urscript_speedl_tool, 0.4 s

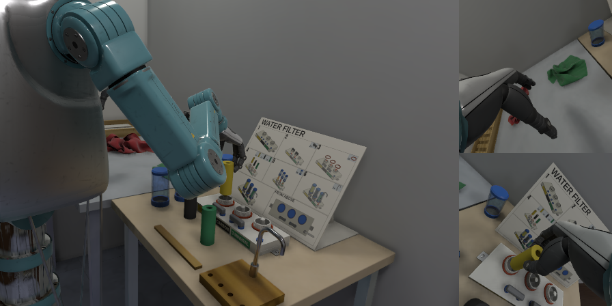R 18 336 1006, 0 100 0, 81 0 58, 28, tips 16 24 124, 21 67 125, 3 67 125. L -395 234 1243, 0 100 0, -55 0 -84, 96, tips 15 12 123, 21 -106 124, 4 -106 125. Base. Camera 480, 2 28 96, 100 -7 0

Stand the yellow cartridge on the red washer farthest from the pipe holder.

speedl(in_tool([-0.001, 0.000, 0.017, 0.00, 0.00, 0.00]), a=5) # right
rq_move(218) # right
set_thumb([0.000, 0.000, 0.000]) # right
set_index([0.000, 0.000, 0.000]) # right
set_middle([0.000, 0.000, 0.000]) # right
speedl(in_tool([0.000, 0.000, 0.000, 0.00, 0.00, 0.00]), a=5) # left
rq_move(0) # left
set_thumb([0.000, 0.000, 0.000]) # left
set_index([0.000, 0.000, 0.000]) # left
set_middle([0.000, 0.000, 0.000]) # left
set_base([0.000, 0.000, 0.000])
